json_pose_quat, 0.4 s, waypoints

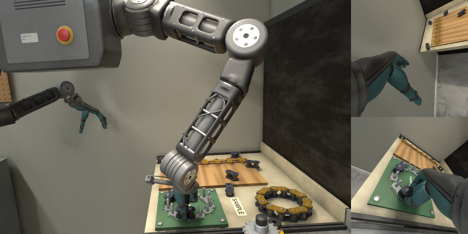R -44 -356 33, 5 -1 -100, 100 -9 5, 6, tips 15 33 123, 16 62 124, 7 45 63, -10 43 56. L 352 121 209, -1 -1 -100, -71 71 0, 96, tips 15 12 123, 21 -106 124, 4 -106 125, -13 -107 122. Base. Camera -713 -439 456, 97 14 -18, 14 -99 -5
{"right": {"position": [-0.044, -0.356, 0.033], "rotation": [0.020, 0.737, 0.675, 0.015], "gripper": 0.006, "thumb": [0.015, 0.033, 0.123], "index": [0.016, 0.062, 0.124], "middle": [0.007, 0.045, 0.063], "ring": [-0.010, 0.043, 0.056]}, "left": {"position": [0.352, 0.121, 0.209], "rotation": [0.005, 0.384, -0.923, 0.003], "gripper": 0.096, "thumb": [0.015, 0.012, 0.123], "index": [0.021, -0.106, 0.124], "middle": [0.004, -0.106, 0.125], "ring": [-0.013, -0.107, 0.122]}, "base": [0.000, 0.000, 0.000]}

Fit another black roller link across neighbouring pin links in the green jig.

{"right": {"position": [-0.044, -0.356, 0.034], "gripper": 0.020, "thumb": [0.015, 0.022, 0.124], "index": [0.015, 0.072, 0.125], "middle": [0.006, 0.043, 0.073], "ring": [-0.010, 0.041, 0.064]}}
